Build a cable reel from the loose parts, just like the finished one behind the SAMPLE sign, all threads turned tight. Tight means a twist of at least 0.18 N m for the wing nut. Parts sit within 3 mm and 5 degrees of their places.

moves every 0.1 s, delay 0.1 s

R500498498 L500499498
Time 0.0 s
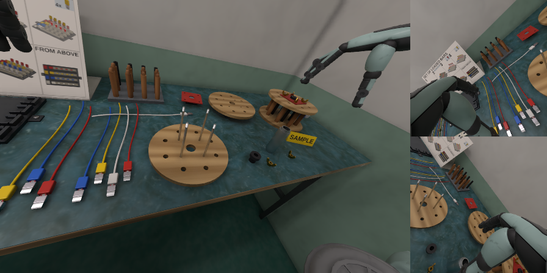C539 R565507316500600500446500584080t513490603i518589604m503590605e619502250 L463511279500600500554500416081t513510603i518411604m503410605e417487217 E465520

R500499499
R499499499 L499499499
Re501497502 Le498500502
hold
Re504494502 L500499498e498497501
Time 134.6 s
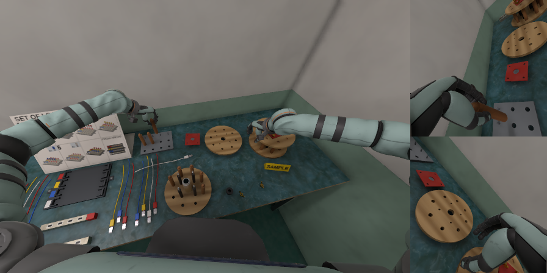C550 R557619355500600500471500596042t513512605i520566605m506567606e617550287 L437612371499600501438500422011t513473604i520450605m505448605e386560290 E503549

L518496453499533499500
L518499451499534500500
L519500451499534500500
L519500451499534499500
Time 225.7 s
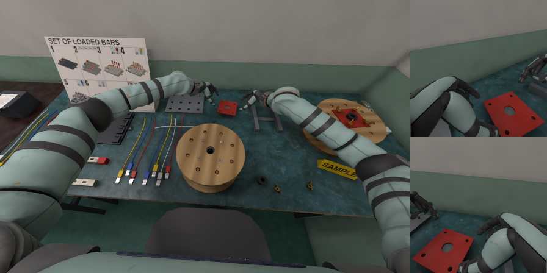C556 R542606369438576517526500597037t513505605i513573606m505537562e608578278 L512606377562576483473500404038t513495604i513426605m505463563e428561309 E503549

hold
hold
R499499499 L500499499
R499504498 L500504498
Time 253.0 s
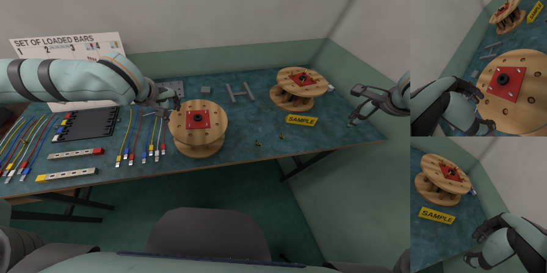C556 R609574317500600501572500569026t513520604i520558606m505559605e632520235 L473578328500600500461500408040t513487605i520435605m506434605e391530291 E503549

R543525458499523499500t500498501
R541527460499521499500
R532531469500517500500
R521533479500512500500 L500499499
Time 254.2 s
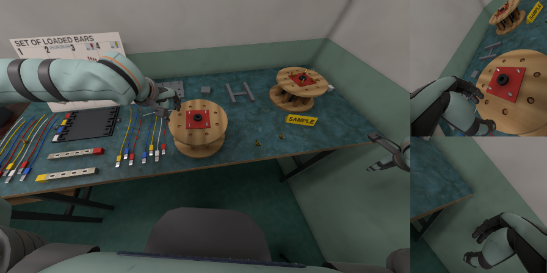C556 R637602292500600500596500527026t513520605i520558605m506558605e630515225 L474578328500600500461500408040t513487605i520435605m506434605e391530291 E503549

R499498500500500500500
L498499499
hold
hold
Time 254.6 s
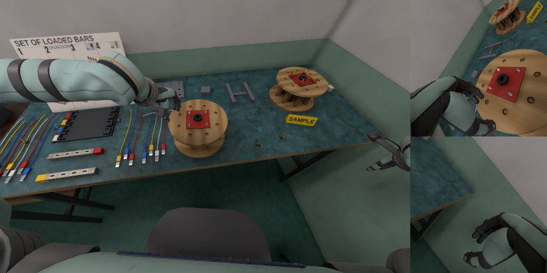C556 R637602292500600500596500526026t513520605i520558605m506558605e630515225 L473578328500600500461500408040t513487605i520435605m506434605e391530291 E503549

hold
R500499499 B500503501
B501512505
B503524511
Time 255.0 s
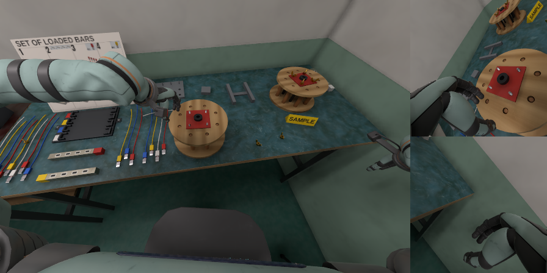C556 R637602292500600500596500526026t513520605i520558605m506558605e630515225 L473578328500600500461500408040t513487605i520435605m506434605e390530291 E503549

B505536517
B506546522
B507554525
B507559527
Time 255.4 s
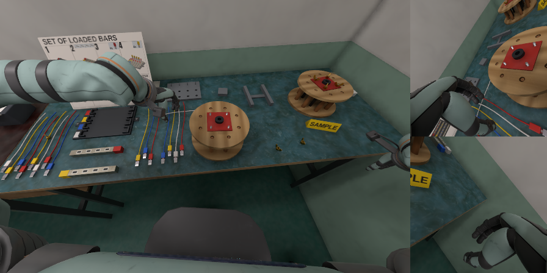C556 R636602292500600500596500527026t513520605i520558605m506558605e632515224 L472578328500600500461500408040t513487605i520435605m506434605e392530291 E503549

B507562529
B507561529
B507558527
B507552524
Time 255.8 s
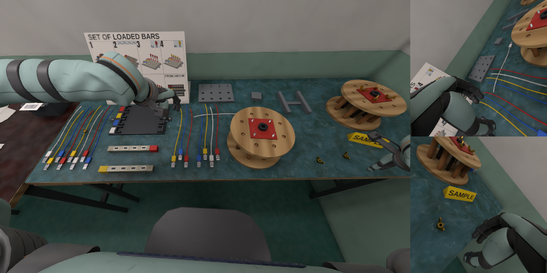C556 R637602291500600500596500526026t513520605i520558605m506558605e634515223 L473578327500600500461500408040t513487605i520435605m506434605e395530291 E503549

B506544520
B504534516
B503522511
B501510505
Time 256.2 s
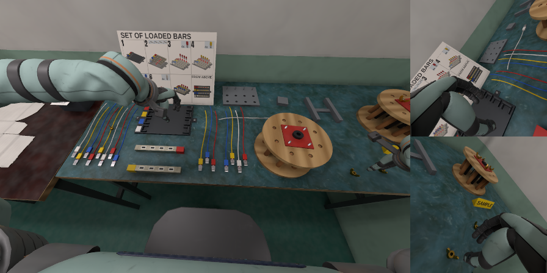C556 R638601291501600500596499526026t513520605i520558605m506558605e633515224 L474578327501600500461500408040t513487605i520435605m506434605e394530291 E503549

hold
hold
hold
hold
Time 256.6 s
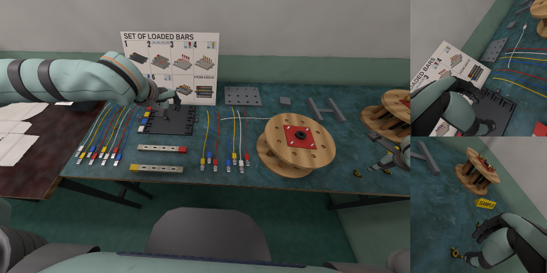C556 R637602292500600500596500526026t513520605i520558605m506558605e629515226 L473578328500600500461500408040t513487605i520435605m506434605e390530291 E503549

hold
R497497499
hold
hold
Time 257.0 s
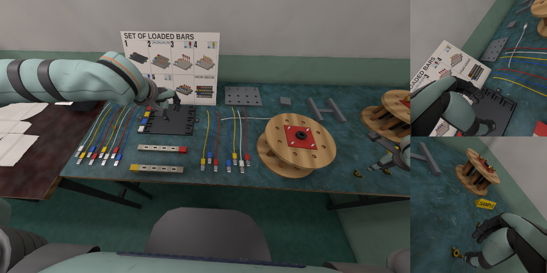C556 R637601292500600500596500526026t513520605i520558605m506558605e630515225 L473578328500600500461500408040t513487605i520435605m506434605e391530291 E503549

hold
hold
hold
R499499499e502501503 L499500499e500500500
